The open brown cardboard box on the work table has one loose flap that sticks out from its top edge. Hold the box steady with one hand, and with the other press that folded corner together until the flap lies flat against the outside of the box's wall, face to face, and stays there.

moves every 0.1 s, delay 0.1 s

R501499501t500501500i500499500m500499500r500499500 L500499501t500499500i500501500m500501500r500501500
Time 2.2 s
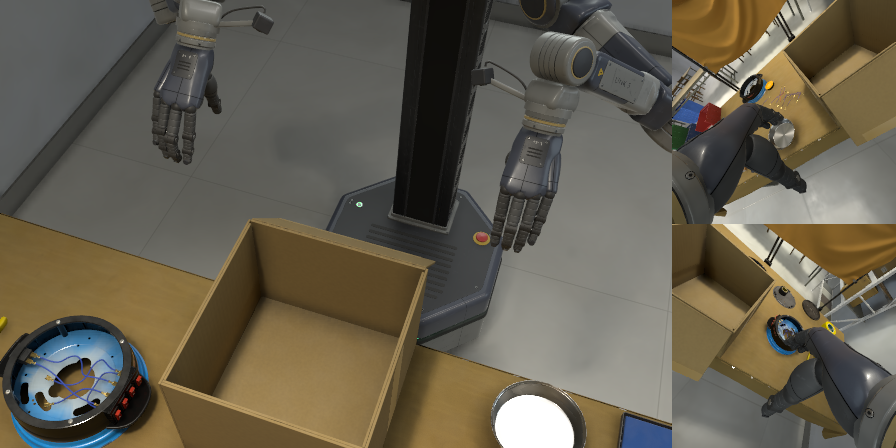C551 R444708464500600500466500406096t515488623i521606624m504606625r487607622l472604602e424701547 L563716429500600500535500594096t515512623i521394624m504394625r487393622l472396602e636707471

R503499500t500505501i500495501m500495500r500495500l500497502 L499499500499502500500t500491501i500509501m500509500r500509500l500507504
R507499497i500494501 L496499498497505499500t500488501i500513501m500512500r500512500l500509505
R512498494t500505501i500495501m500495500r500495500l500497502 L492498495495509498500t500485501i500513501m500512500r500512500l501509504
R517498491t500505501m500499500r500497500l500497502 L489498492493512497500t500487500i500512500m500512500r500512500l501510504
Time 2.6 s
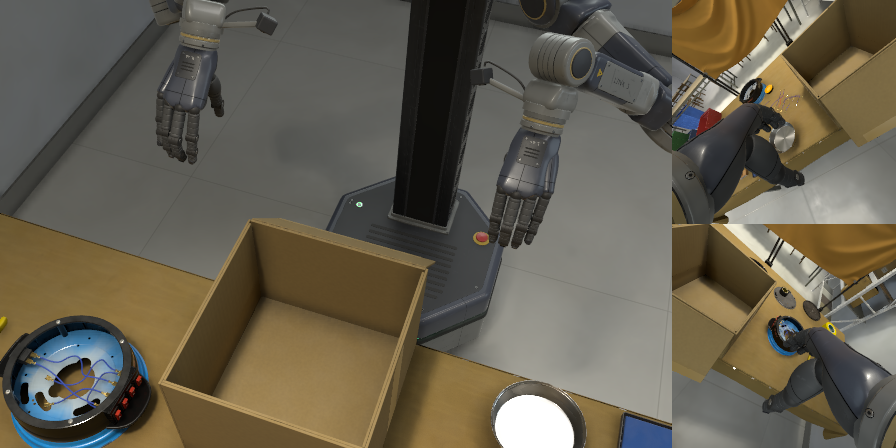C551 R446708463500600500466500406093t515493624i521600625m504602625r488602622l472602604e424701545 L561716428501600497540502592082t515502624i521406625m504404625r488404622l472403606e636707471

R522499488t500513502i500495501m500498500 L486498490491516496500t500488500i500511500m500512500r500512500l500508502
R525499486t500504501i500499500r500499500 L483498489490519495500t500487500i500510500m500512500r500512500l500513501
R529500485t500508501i500496501m500497500e509493477 L481499487489521495500t500488500i500511500m500512500r500512500l500512500
R532502483t500494499i500502499m500499500e511492475 L480500485487524495500t500490500i500510500m500511500r500511500l500511500
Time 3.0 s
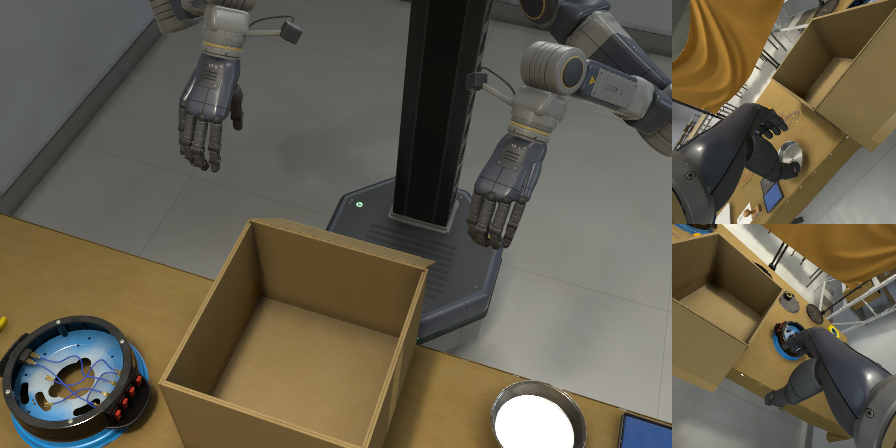C551 R456708457500600500465500406082t515501626i521596626m504599625r488599622l472598606e427699537 L555715422506598483563510577051t515485625i521420626m504419625r488419622l473418609e633707470

R533503481e513494474 L478501485486526494500t500496499i500504499m500502499r500506500l500505500e496502498
R534505481499499500500e516496473 L477502484486526494500t501481496i500511498m500505499r500504500l500503500e494501497
R535508481e517498474 L477503483485526494500t500499500i500502500m500501500e493504497
R535509481 L478506484485527494500t501488497i500508498m500506499r500501500l500501500e492506497
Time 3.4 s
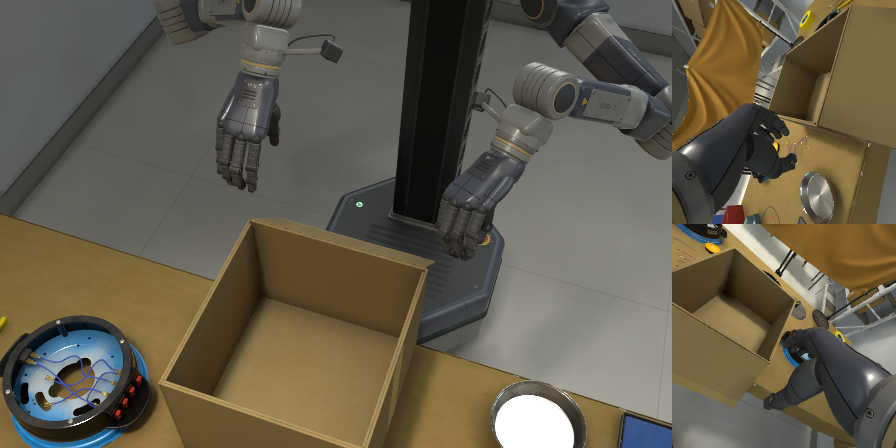C551 R469709449500600500466500406087t515497625i521598625m504598625r488599622l472598606e432696526 L546715414504593463586515549033t515475623i521429625m504426625r488427622l473425609e631708468

R533510482 L479506484485527494500t499508502i500497501m500501501
R532512483 L480507484486526494500
R529513484 L481508485487524494500i500495501
R526514486 L483508487488522495500
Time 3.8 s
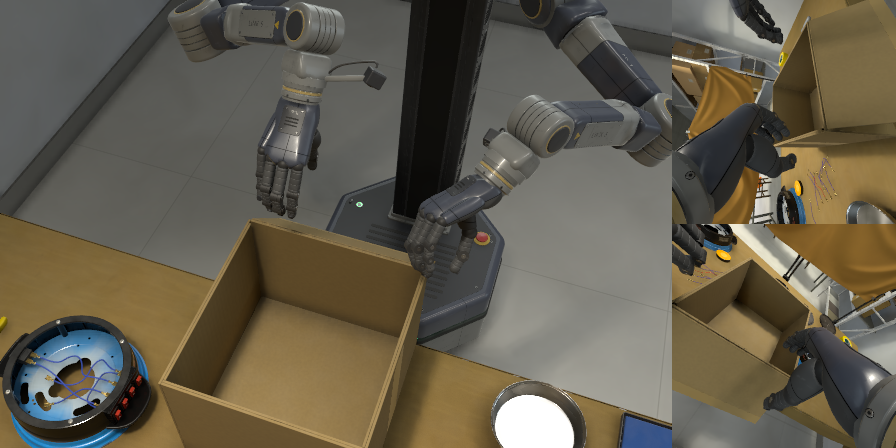C551 R486715439500600500466500406087t515496625i521598625m504598625r488599622l472598606e441696515 L534719405492582443599512503032t515476624i521430625m504429626r488428622l472426609e627710467

R522513488 L485508489489520496500
R519513491e512501490 L488508491490517496500
R514510493e509501493 L491506493492513496500
R509507496 L493504496494510498500
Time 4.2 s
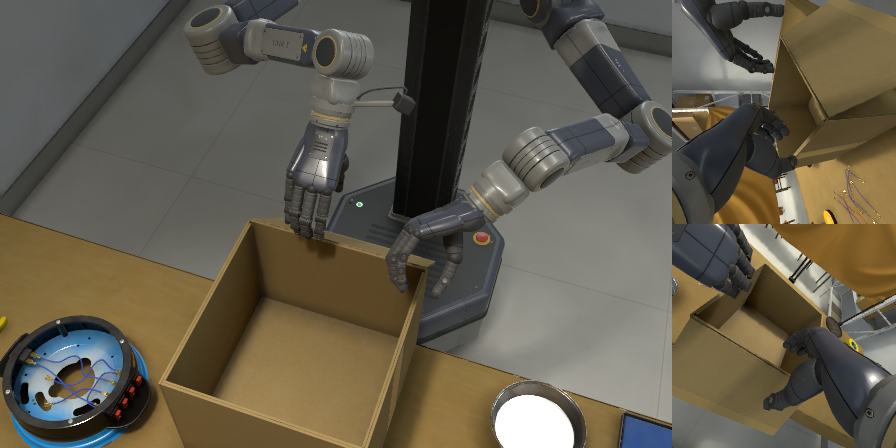C551 R495721434500600500466500406087t515496625i521598625m504598625r488599622l472598606e448697509 L528722399480573435596503473034t515478625i521429625m504429626r488428622l472426609e621712465

R505505498 L496503498497506499500
hold
hold
R500499502
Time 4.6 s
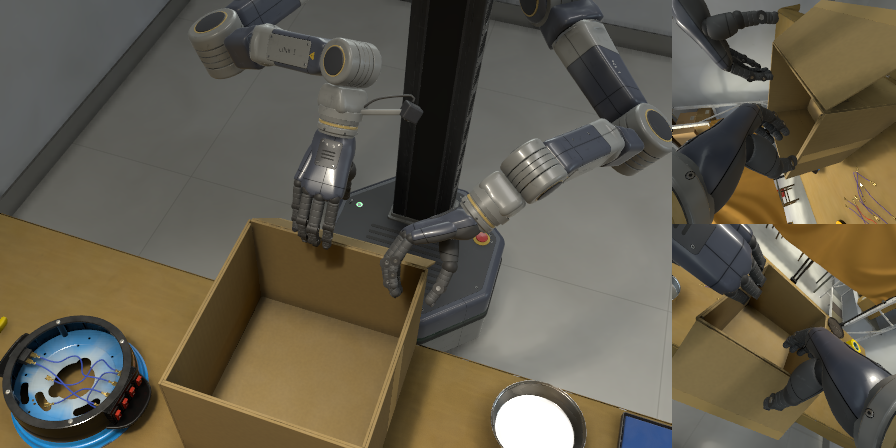C551 R497723432500600500466500406087t515496625i521598625m504598625r488599622l472598606e450698507 L526724398476571434594500466034t515478625i521429625m504429626r488428622l472426609e619712464

hold
hold
R500499503 L500498502
hold
hold
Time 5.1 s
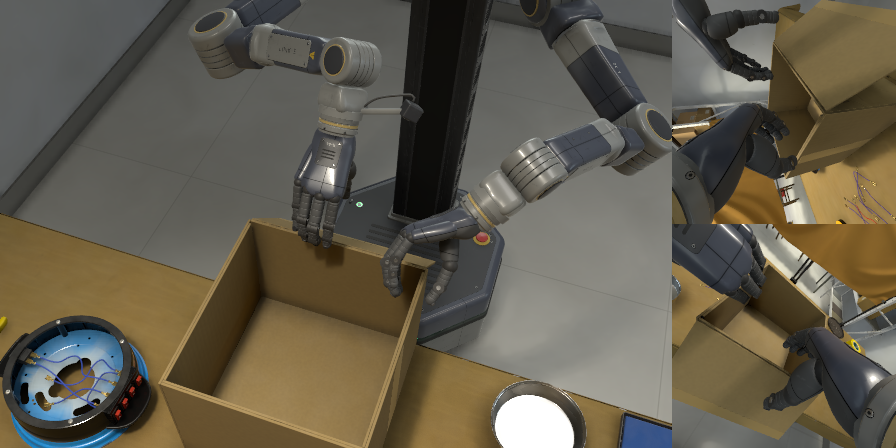C551 R498723433500600500466500406087t515496625i521598625m504598625r488599622l472598606e450698507 L526723398476571434594500466034t515478625i521429625m504429626r488428622l472426609e619712464

Ri500498500m500499500r500499500l500499501 Lt500498500m500502500r500501500l500501500
Rt500504500i500494500m500495500r500495500l500495502 L499504500t500493500i500504501m500506500r500505500l500505500
R499501501i500494500l500496502 L498511497i500504501
R499502501i500494500m500495500r500495500l500498501 L497518494t500494500i500505500m500506500r500505500l500505500e495505500
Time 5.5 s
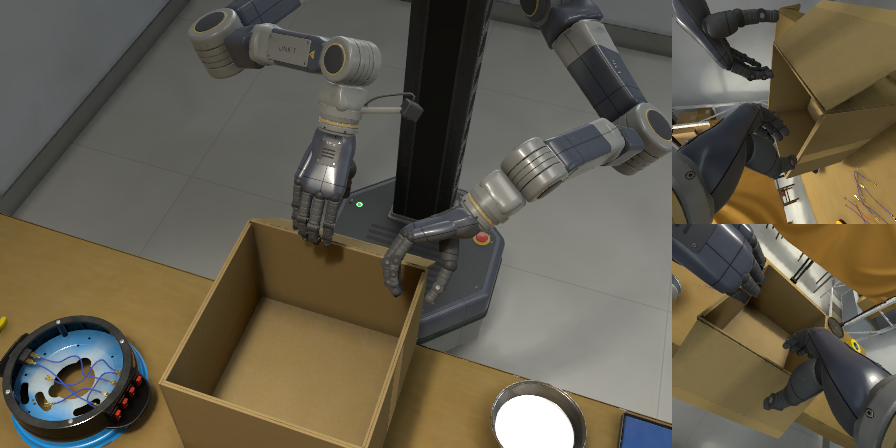C551 R498723433500600500466500406084t515497625i521595625m504597625r488597622l472596607e450698507 L526724398476571434594500466030t515475625i521429625m504431626r488430622l472428609e619713464

R499504501t500503499i500494500m500495500r500495500l500492502 L496523492t500495500i500508500m500506500r500505500l500505500
R500505502i500494500m500495500r500495500l500496501 L496526492t500495500m500506500r500505500l500505500
R500506502t500504500i500494500m500495500r500495500l500495501 L497525493t500495500i500507500m500506500r500505500l500505500
R500507501t500506500i500494500m500495500r500495500l500495500 L498519496t500495499i500508499m500506499r500505500l500505500
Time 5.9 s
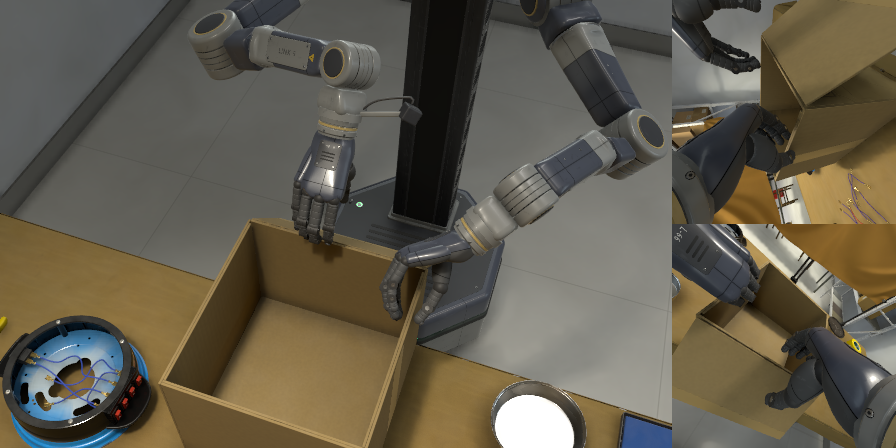C551 R497725433500600500466500406073t515501624i521588625m504591625r488591622l472589609e450699508 L525732395476571434594500466017t515469625i521437626m504438626r488436622l472434609e617717465

R500508501t500506500i500494500m500495500r500495500l500494500 L499513499t500495499i500508499m500506499r500505500l500505500
R499509501t500505500i500495500m500495500r500495500l500496500 L500506501t500499500i500507500m500506500r500505500l500505500
R499509500t500505500i500495500m500495500r500495500l500495500 L500501501t501498499i500501499m500500499r500508500l500508500
R499510499t500505500i500495500m500495500r500495500l500495500 Lt502492498i500503498m500501499
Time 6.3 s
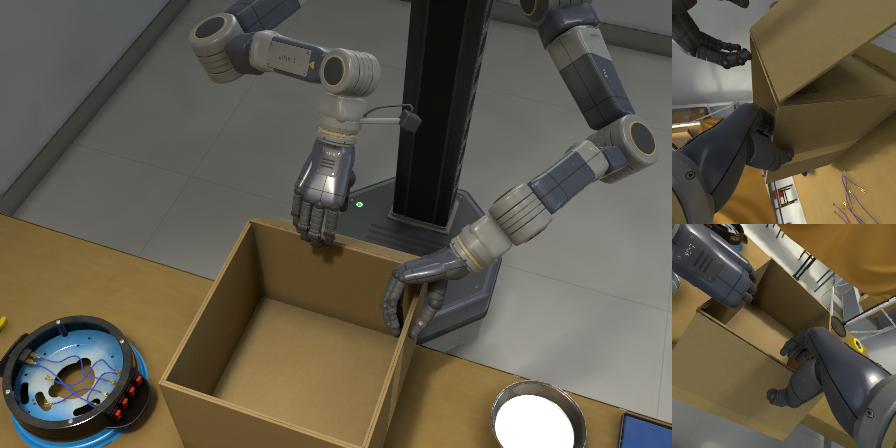C551 R497729433500600500466500406059t515508624i521580625m504584625r488584622l472582609e450701508 L524740393476571434594501466006t514465625i521445626m504445626r488443622l472441609e615720466

R499511498t500505500i500495500m500495500r500495500l500495500 Lt503486495i499505497m500502498r500503499
R499510498t500505500i500495500m500495500r500495500l500495500 Lt503485495i499506498r500504498
R499509499t500505500i500496500m500495500r500495500l500495500 Lt503485495i499507498m500503499l500501500
R499510499t500504500i500496500m500495500r500495500l500495500 L500500501i500507497r501504498
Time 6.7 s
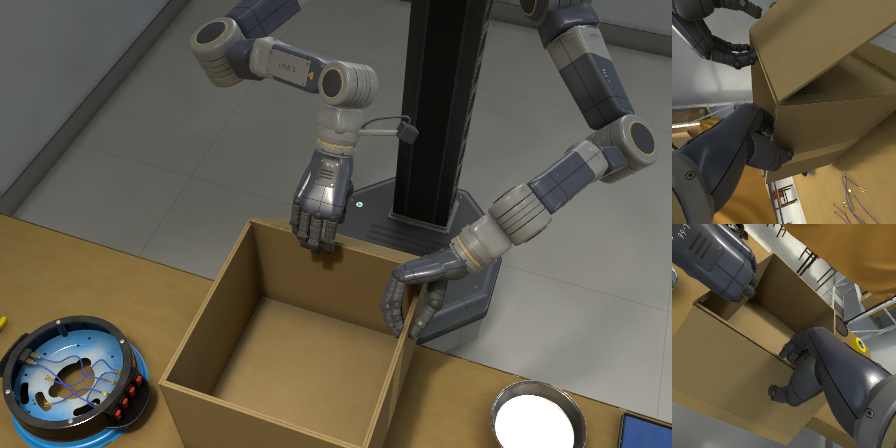C551 R497734432500600500466500406046t515514624i521573625m504577625r488578622l472576609e450704509 L524740393476571434594500466004t514464624i521445625m504445625r487445622l472447609e615720466

R499511499t500504500i500496500m500495500r500495500l500495500e499501501
R500510499t500504500i500496500m500495500r500495500l500495500e499501501
R500508499t500504500i500495500m500495500r500495500l500495500e501503500 Lr501503499
R500508499t500505500i500495500m500495500r500495500l500495500e502505500
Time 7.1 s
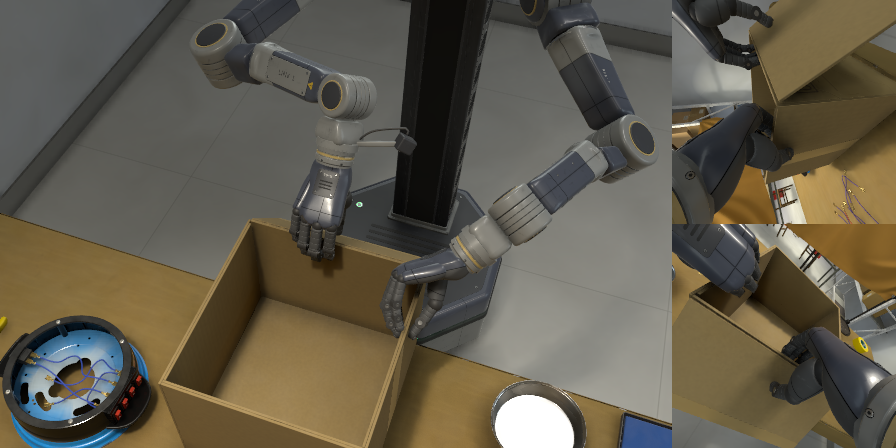C551 R496738431500600500466500406036t515519624i521569625m504571625r488571622l472569609e449705510 L524740393476571434594500466004t514464624i521445625m504445625r487445622l472448609e615720466

R499507498t500505500i500501500m500495500r500495500l501494500
R499507499t500499500m500495500r500495500l501494500
R499506499m500495500r500495500l500494500
R499505499m500495500r500495500l500501500
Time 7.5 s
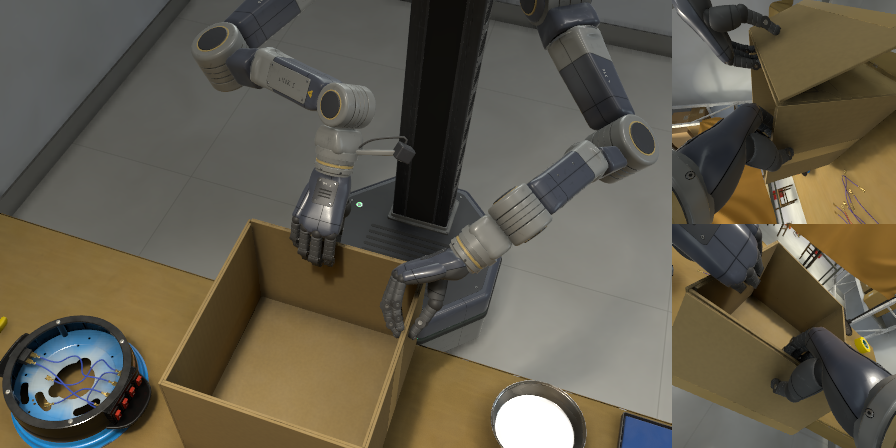C551 R496742430500600500466500406028t515523624i521568625m504565625r488565622l472563609e450707510 L524740393476571434594500466004t514464624i521445625m504445625r488445622l472448609e615720466

R500504499m500495500r500495500
R500501499t500503500i500499500m500500499r500498500l500501500
R499500499t501509499i500496499m500500499
R499500499t501514498i500494499m500498499r500498499
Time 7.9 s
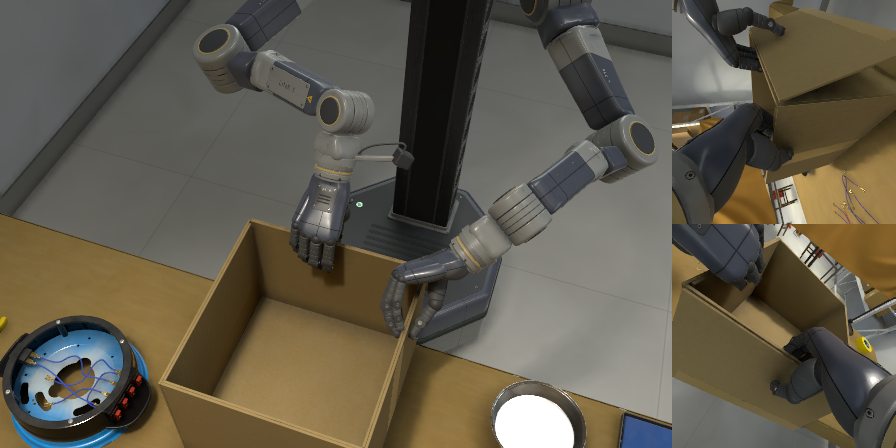C551 R496744429500600500466500406029t515520624i521569625m504560626r488560622l472563609e450708510 L524740393476571434594500466004t514464624i521445625m504445625r488445622l472448609e615720466

R499499498t501515497i500494499m500497499l500498500
R499499498i500496499
R499499498t500509498i500495499m500496499
Ri500496499m500496499l500498499
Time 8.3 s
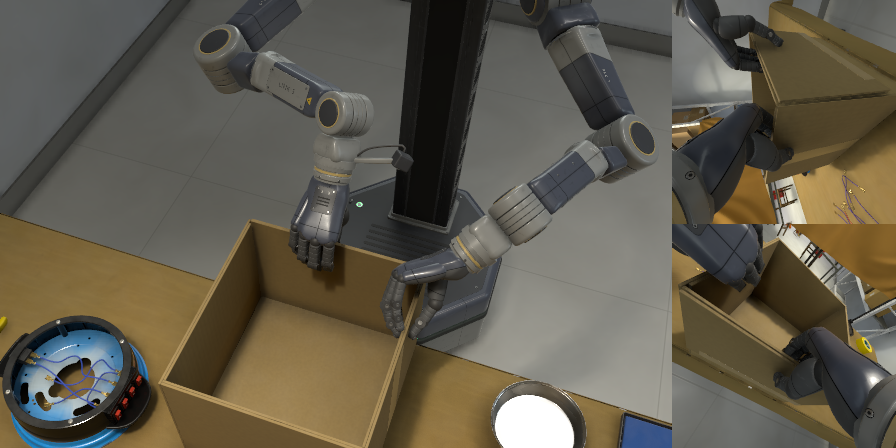C551 R495744428500600500466500406010t516535622i521562624m504558624r488558621l472561610e451708509 L524740393476571434594500466004t514464624i521445625m504445625r488445622l472448609e615720466

Ri500496500m500496500
R500499501l500499500 L500499501t502488496i499506498r500504498
Rt501502499i500499500m500499500l500501501 Lt501494498i500503499m500501499r500502499
R500498501t500499500i500502500m500501499 L500498501t500501500i500499500m500499500r500499500
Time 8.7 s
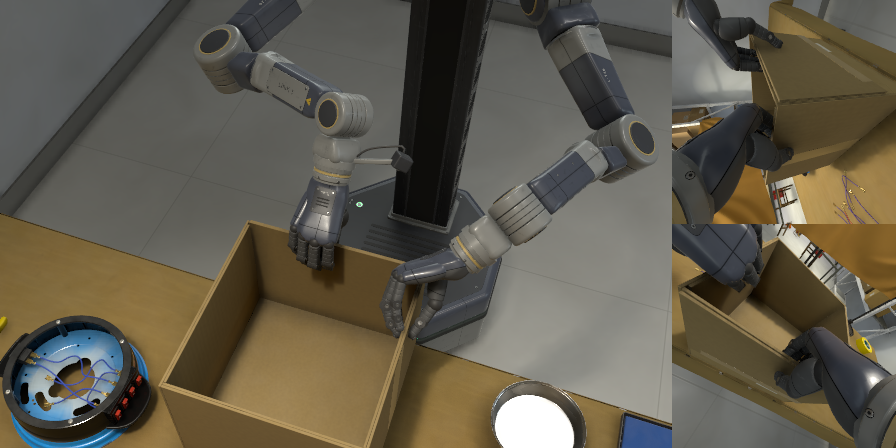C551 R495744428500600500466500406006t515536622i521557624m504556625r488558621l472559609e451708509 L524740392476571434594500466004t514464624i521445625m504445625r487445622l472448609e615720466

Rt500498500i500504500m500502499r500502500l500503500 L500497501t500502500i500498500m500498500r500498500l500498500
R500498501t500497500i500505500m500503499r500504500l500504500 Lt500503500i500497500m500497500r500497500l500496500
R500491502t500496500i500505500m500504500r500505500l500505500 L500490502t500503500i500496500m500496500r500496500l500495500
R501481503t500489501i500511501m500514501r500514500l499513500 L501480502t500509500i500490500m500490500r500488500l500488500
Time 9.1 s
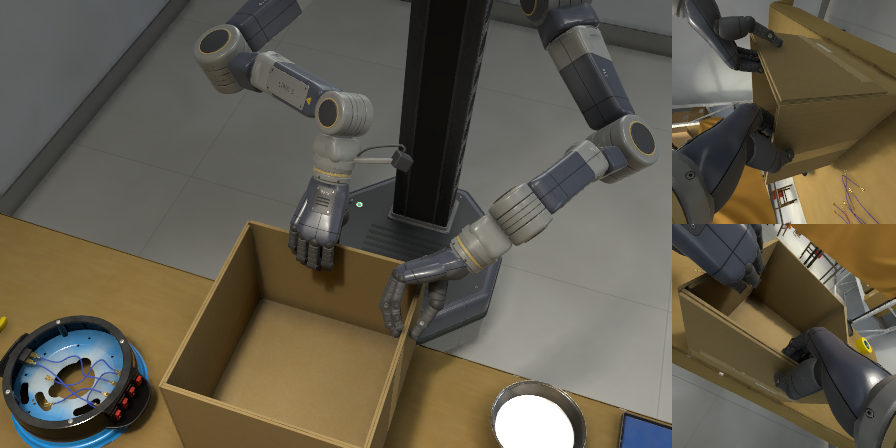C551 R495743427500600500466500406012t515533622i521561624m504558623r488561621l473563610e451708509 L524740392476571434594500466010t514467624i521442625m504442625r487443622l472445609e615719466

R501469505t500480502i500520502m500520502r500520501l500518500 L503469503t501516500i500483500m500485500r500483500l500480500
R501459508t500474502i500526502m500523502r500525501l500521500e500480495 L506459506t501522500i500477500m500480500r500479500l499477501
R502456517i500518501m500519501r500518500l501515499e496477498 L514456511t500523500i500477500m500479500r500477500l500474499
R503459527m500512500e493481502 L524459517t500515500m500483500r500484499
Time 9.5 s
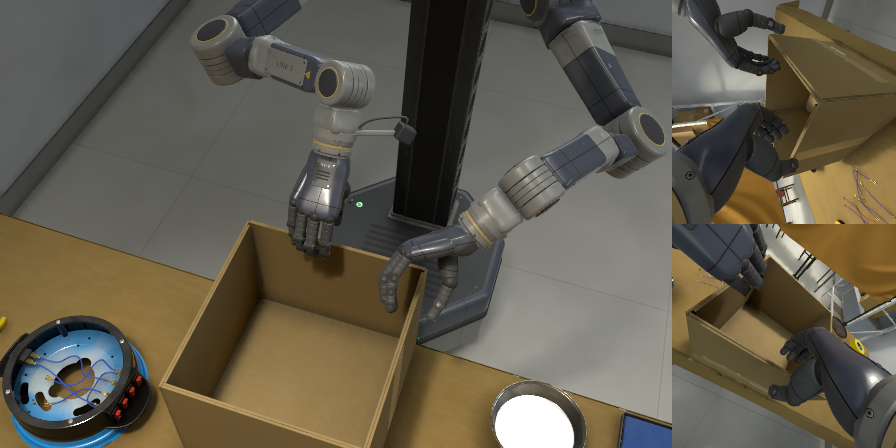C551 R496728430500600500466500406060t515509625i521586626m504582626r488586622l472586610e450702508 L526724394476571434594500466050t515486624i521421626m504423625r487421622l471421610e616714464

R504467535i500502499l500504498e491486505 L531467522l502492498
R505477540 L535476524l501498499
R504486535 L531485521i500499500e525500513
R503492526 L522492516e518500510
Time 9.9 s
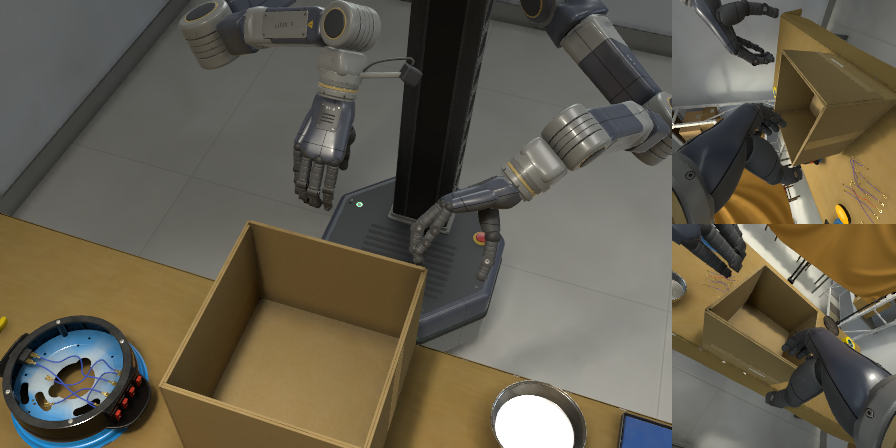C551 R498715445500600499466499406072t515503625i521590625m504590626r488591621l473589609e446695510 L540711403476571433594500466073t515497624i521410625m504410625r487409621l473409609e628710467

R501497515 L512497509e510500506
hold
L500500501
hold
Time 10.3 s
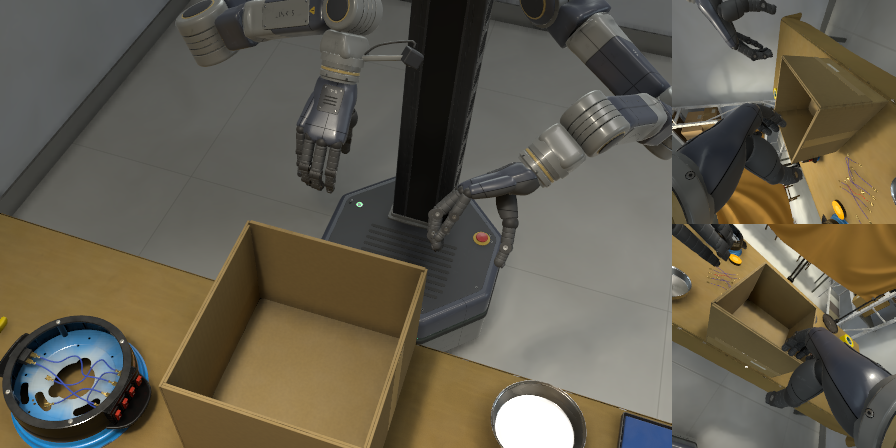C551 R498714450500600499466499406072t515503625i521590625m504590626r488591621l473589609e445695511 L545710406476571434594501466073t515497624i521410625m504409625r487409621l473410609e633710470

hold
R500499502
hold
hold
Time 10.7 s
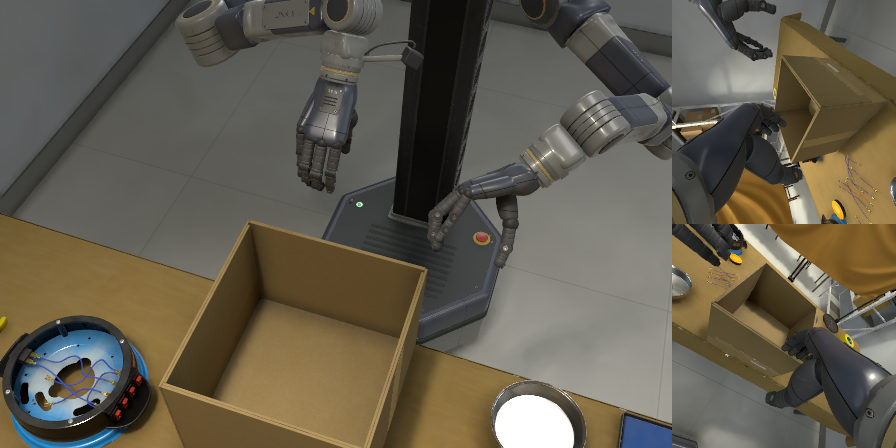C551 R498714450500600500466500406072t515503625i521590625m504590626r488591621l473589609e445695511 L545710406476571434594500466073t515497624i521410625m504409625r487409621l473410609e633710470

hold
hold
hold
hold
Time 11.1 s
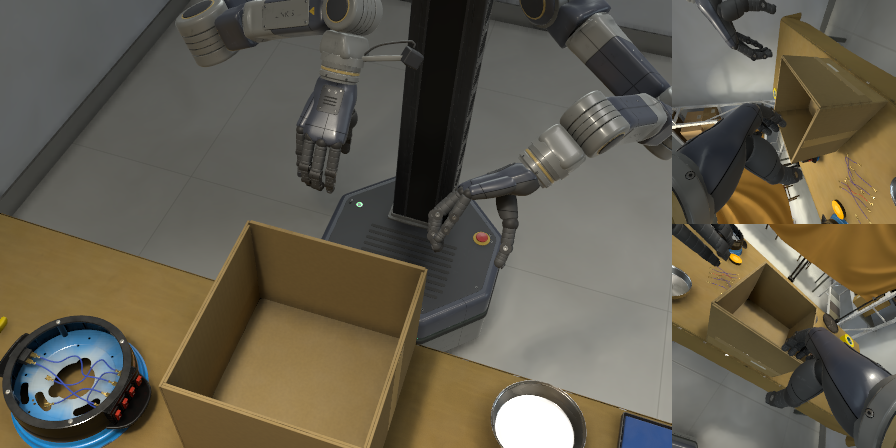C551 R498714450500600500466500406072t515503625i521590625m504590626r488591621l473589609e445695511 L545710406476571434594500466073t515497624i521410625m504409625r487409621l473410609e633710470

done
